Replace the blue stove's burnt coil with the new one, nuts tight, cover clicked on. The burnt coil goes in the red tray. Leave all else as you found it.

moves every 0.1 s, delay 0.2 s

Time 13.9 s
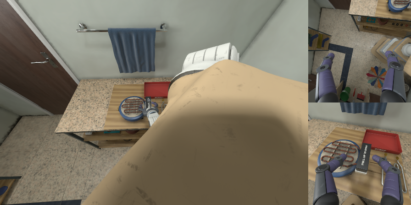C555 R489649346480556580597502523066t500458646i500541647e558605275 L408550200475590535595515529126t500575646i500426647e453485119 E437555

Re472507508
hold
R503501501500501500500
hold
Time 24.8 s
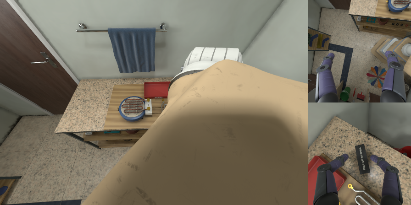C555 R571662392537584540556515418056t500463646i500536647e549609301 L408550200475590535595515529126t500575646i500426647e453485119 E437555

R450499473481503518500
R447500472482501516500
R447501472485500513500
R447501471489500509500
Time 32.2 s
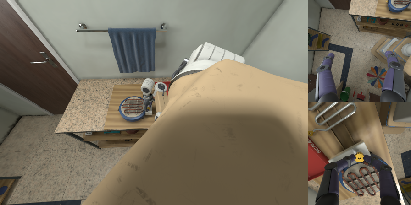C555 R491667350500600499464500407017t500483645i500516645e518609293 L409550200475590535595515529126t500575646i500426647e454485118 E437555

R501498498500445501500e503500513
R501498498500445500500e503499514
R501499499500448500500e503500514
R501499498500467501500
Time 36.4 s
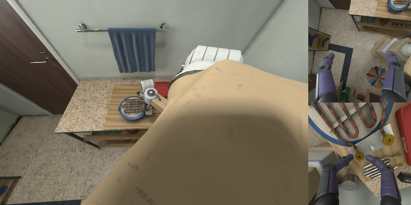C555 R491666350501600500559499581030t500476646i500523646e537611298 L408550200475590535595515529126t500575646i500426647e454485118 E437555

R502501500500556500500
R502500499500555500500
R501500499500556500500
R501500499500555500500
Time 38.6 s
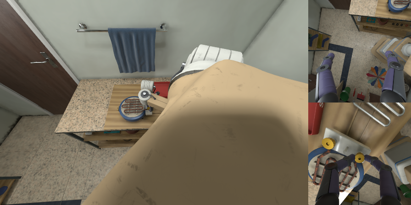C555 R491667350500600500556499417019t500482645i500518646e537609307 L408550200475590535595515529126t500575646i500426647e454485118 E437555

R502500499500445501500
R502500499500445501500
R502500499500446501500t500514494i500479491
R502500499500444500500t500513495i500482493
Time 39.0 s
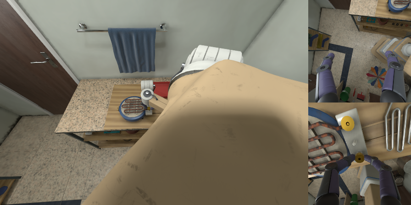C555 R491667350501600500599499485019t500482646i500517646e537610302 L408550200475590535595515529126t500575646i500426647e454485118 E437555

R502500499500445500500t500512495i500483493
R502500499500446501500t500512496i500484494
R502500499500444501500t500511496i500485494
R502500499500445501500t500512496
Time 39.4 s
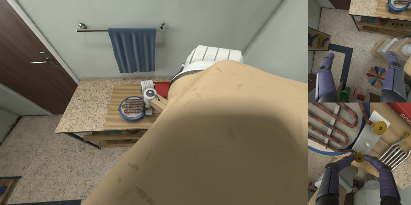C555 R491667350501600500578499562019t500482646i500517646e537611297 L409550200475590535595515529126t500575646i500426647e454485118 E437555

R502500499500445500500
R502500500500444500500
R502500500500445500500
R502500500500446501500t500511496i500486495
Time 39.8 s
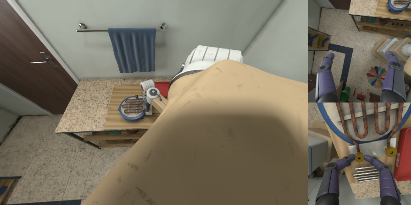C555 R491667350500600500506500600019t500481646i500517646e535611294 L409550200475590535595515529126t500575646i500426647e454485118 E437555

R502500500499444501500t500510496
R502500500500444500500i500486495
R502500500500445500500i500487495
R502500500500445500500t500509497
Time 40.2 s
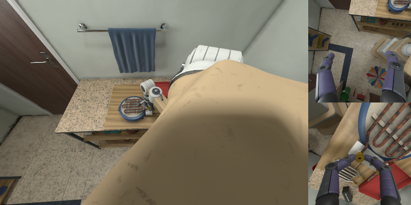C555 R491667350500600500429500571020t500482646i500518646e532611291 L409550200475590535595515529126t500575646i500426647e454485119 E437555

R501500501499445500500i500485495
R501500501499445500500t500510496i500483493
R501500500500445501500
R501500500500444501500i500484494
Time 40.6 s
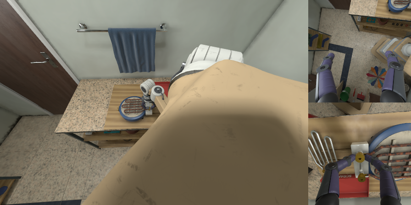C555 R491667350500600500400500495020t500482646i500518646e528611291 L409550200475590535595515529126t500575646i500426647e454485119 E437555

R501499500500445500500i500483493
R501499500500444500500t500512496i500481493
R500499500500444501500t500512495e484497521
R500499500500444501500i500481492
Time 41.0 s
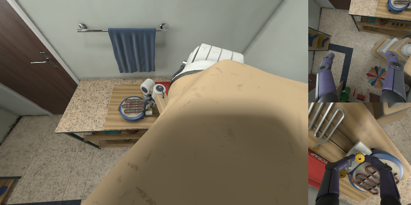C555 R491667350500600500436500423019t500482646i500518646e524610291 L408550200475590535595515529126t500575646i500426647e454485119 E437555

R500498500500444500500i500482493
R501498499500445500500e495498518
R501498499500445500500e500499515
R501498499500448501500t500513495i500481492e501499514
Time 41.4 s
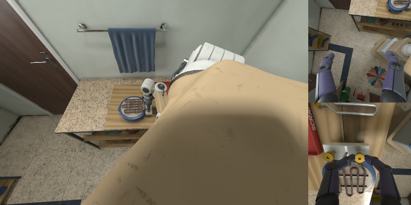C555 R491667350500600500515500401019t500482646i500518646e518609294 L408550200475590535595515529126t500575646i500426647e454485118 E437555

R501498499500468501500
hold
hold
hold
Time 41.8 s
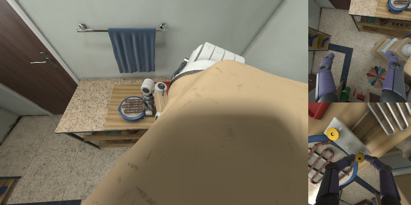C555 R491667350500600500575500434019t500482646i500518646e518609294 L408550200475590535595515529126t500575646i500426647e454485118 E437555

Rt500507498i500490497
Rt500500499i500499500
Rt500498500i500502500
Rt500497500i500504500
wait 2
Rt500499500
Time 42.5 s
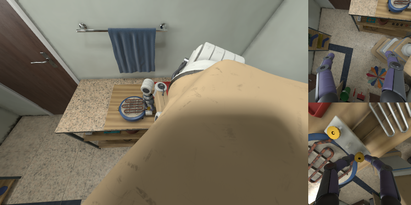C555 R491667350500600500575500434024t500479646i500520646e518609294 L408550200475590535595515529126t500575646i500426647e454485118 E437555

Rt500499500i500501500
Rt500499500
Rt500499500i500501500
R501497500500512500500
R501495500499534500500
R501495500500550501500
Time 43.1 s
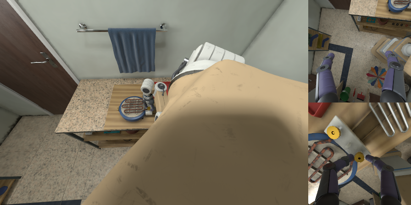C555 R491667350500600500574500433029t500477646i500522646e518609294 L408550200475590535595515529126t500575646i500426647e454485118 E437555

R501497500500555501500
R501499499500555501500
R501500499500556500500
R501500500500555500500
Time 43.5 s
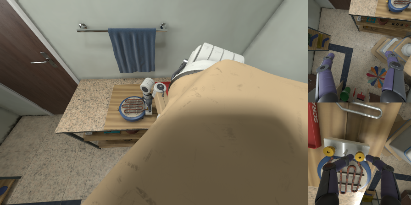C555 R491666350500600500510500400029t500477646i500523646e520610292 L409550200475590535595515529126t500575646i500426647e454485118 E437555

R501499500500554501500
R502499500500554501500
R501500500500556500500
R501500499500555500500
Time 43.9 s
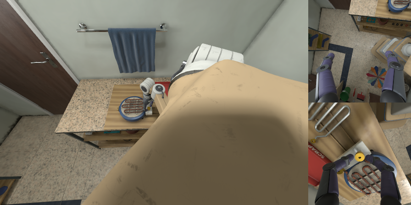C555 R491666350500600499432500426029t500477646i500523646e525610291 L408550200475590535595515529126t500575646i500426647e454485118 E437555

R501500499500555500500
R502500500500554501500
R501501500501555501500
R501501499500555500500
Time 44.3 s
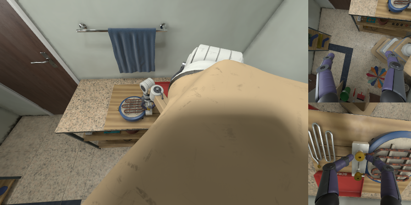C555 R491666350500600500400500501029t500477646i500523646e529611291 L408550200475590535595515529126t500575646i500426647e454485118 E437555

R501500499500555500500
R501500499500554500500
R502501500500555501500
R502501500500556501500
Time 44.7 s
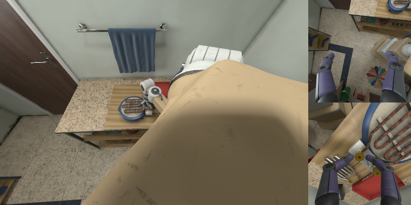C555 R491666350500600500434500575029t500477646i500523646e533611292 L408550200475590535595515529126t500575646i500426647e454485118 E437555

R501500499500555500500
R501501499500554500500
R502501499500555500500
R501501499500555500500
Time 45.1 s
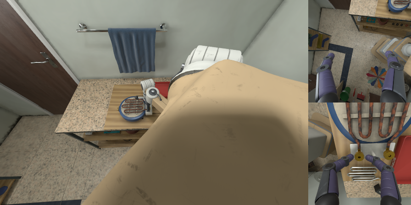C555 R491666350500600500511500599029t500477646i500523646e535611295 L408550200475590535595515529126t500575646i500426647e454485118 E437555

R501501499500554500500
R501500499500555500500
R502500499500555500500
R502501500500555500500
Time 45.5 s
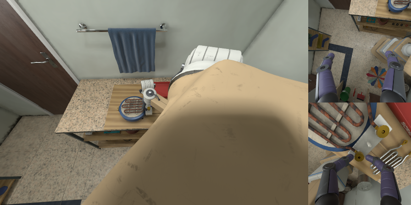C555 R491666350500600500581500558029t500477646i500523646e537610299 L408550200475590535595515529126t500575646i500426647e454485118 E437555

R501501500500555500500
R501500499500555500500
R502500499500554500500
R502502499500555500500e482498513
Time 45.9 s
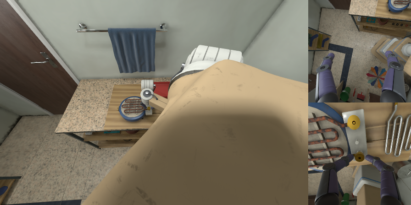C555 R491666350500600500598500478029t500477646i500523646e538610304 L408550200475590535595515529126t500575646i500426647e454485118 E437555

R502504500500556500500e479500506
R502505499500544500500e479500503
R501503498500520500500e481499504
R502501499
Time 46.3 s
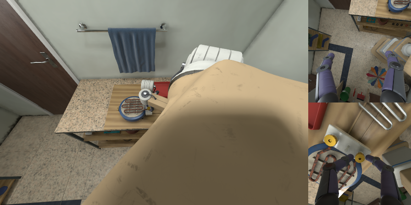C555 R491667350500600500551500414029t500477646i500523646e537609307 L408550200475590535595515529126t500575646i500426647e454485118 E437555

hold
hold
R502500499
Rt500504500i500495500
hold
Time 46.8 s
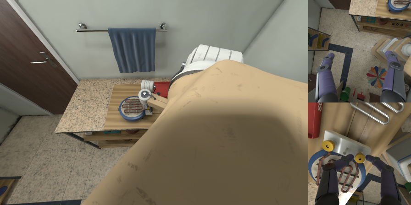C555 R491667350500600500543500410029t500477646i500523646e537609307 L408550200475590535595515529126t500575646i500426647e454485118 E437555

Rt500504500
Rt500503499i500495498
Rt500507497i500488495
Rt500509496i500485494
Rt500510497i500484495
Ri500484495
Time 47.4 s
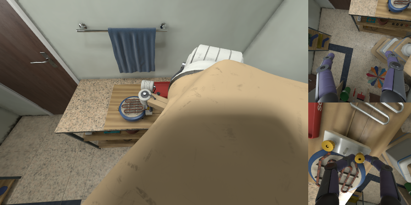C555 R491667350500600500543500410020t500482645i500518646e537609307 L408550200475590535595515529126t500575646i500426647e454485118 E437555

R501499499
hold
R501500499500497500500t500510496i500483493
R501500499500477500500t500511495i500482492
R501500499500456500500t500513495i500480492
R501499499500447500500
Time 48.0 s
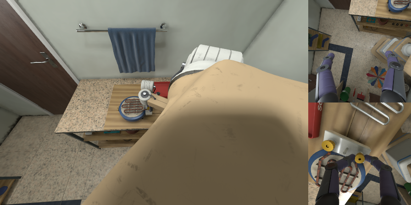C555 R491667350500600500545500410019t500482646i500518646e536609307 L408550200475590535595515529126t500575646i500426647e454485118 E437555

R501499499500446500500t500513495i500479492
R501500498500446501500i500479491
R502499498500445501500
R502499498500444500500i500480492
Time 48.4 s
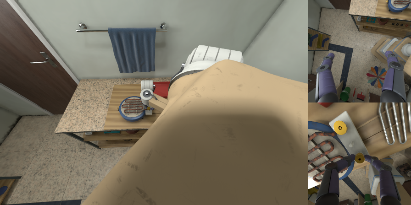C555 R491667350501600500593499463019t500482645i500518646e537610303 L408550200475590535595515529126t500575646i500426647e454485118 E437555

R502500498500444500500
R502500498500445501500t500512495i500483493
R502500498500446501500i500484493
R502500498500445500500t500511496i500485494
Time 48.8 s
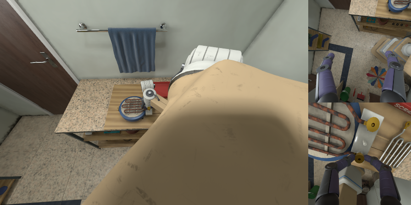C555 R491667350501600500589499545019t500482646i500517646e537611298 L409550200475590535595515529126t500575646i500426647e454485118 E437555

R503500499500445500500
R503500499500445500500
R503500499500445500500
R503500500499445500500
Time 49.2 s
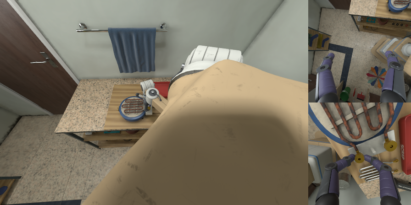C555 R491667350500600501528499596019t500481646i500517646e535611294 L409550200475590535595515529126t500575646i500426647e454485118 E437555

R503500500499445500500
R502500500500446500500
R502500500500444500500
R502500501500445500500
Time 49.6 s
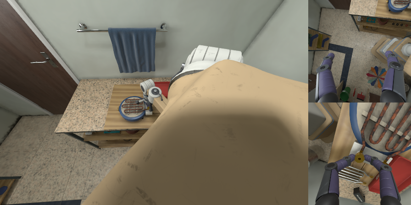C555 R491667350500600500448500585020t500481646i500517646e533611292 L409550200475590535595515529126t500575646i500426647e454485118 E437555

R502500501499445501500
R502500501499445501500
R502500501500446500500
R501499501500445500500
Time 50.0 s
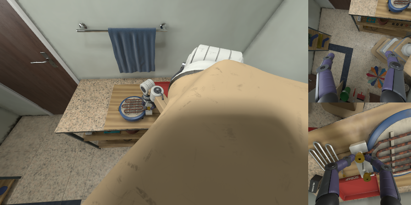C555 R491667350500600500402500518020t500482646i500518646e529611291 L409550200475590535595515529126t500575646i500426647e454485119 E437555

R501499501500444500500
R501499501500445501500
R500499501500446501500
R500498501500446500500
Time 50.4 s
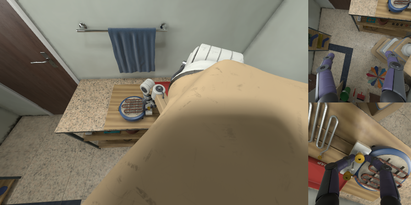C555 R491667350500600500421500439019t500482646i500518646e525610291 L408550200475590535595515529126t500575646i500426647e454485119 E437555

R500497500500444500500
R500496500500444501500
R500496500500448501500
R500497500500468500500
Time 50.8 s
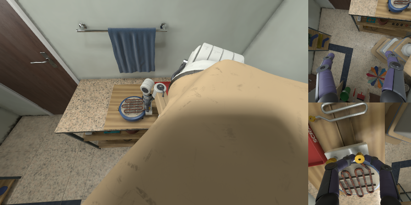C555 R491667350501600500491500400019t500482646i500518646e520610292 L408550200475590535595515529126t500575646i500426647e454485118 E437555

R500498499499488500500
hold
hold
R501498499500487501500e504500512
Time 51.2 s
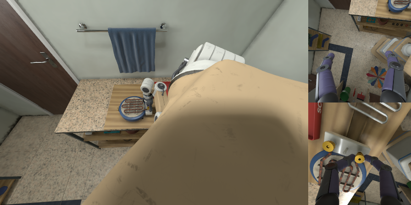C555 R491666350501600500540500408019t500482646i500518646e517609294 L408550200475590535595515529126t500575646i500426647e454485118 E437555

R501497499500474501500
R500498499500469501500e501499514
R500498499500470501500
R501498499500481501500
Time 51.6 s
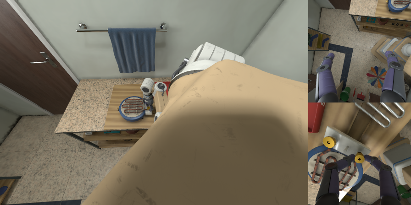C555 R491666350501600500557499418019t500482646i500518646e517609294 L408550200475590535595515529126t500575646i500426647e454485118 E437555

R501498499500493501500
hold
hold
R501496499
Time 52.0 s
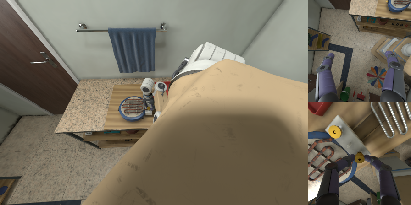C555 R491666350500600500578500438019t500482646i500518646e516609294 L408550200475590535595515529126t500575646i500426647e454485118 E437555

R501494499
R501492499
R501490499
R501489500
